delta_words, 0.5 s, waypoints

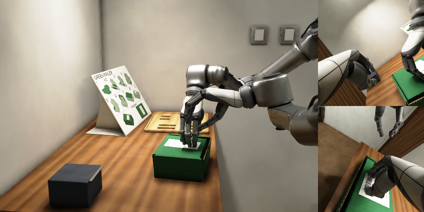R 117 370 1122, 0 100 0, -34 0 -94, 36, tips 14 25 134, 25 77 135, 7 78 136, -12 78 131. L 104 262 955, -56 82 14, 80 57 -19, 22, tips 15 -32 134, 25 -70 135, 6 -69 135, -11 -70 132. Base. Camera 463, 0 22 98, 100 1 0

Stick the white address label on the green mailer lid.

R right 1 up 32 near 1 tipaway 0 open 2t500499500i500501500m499499500 L right 1 up 1t500500500i500500500m500500500r500501500 B500500500
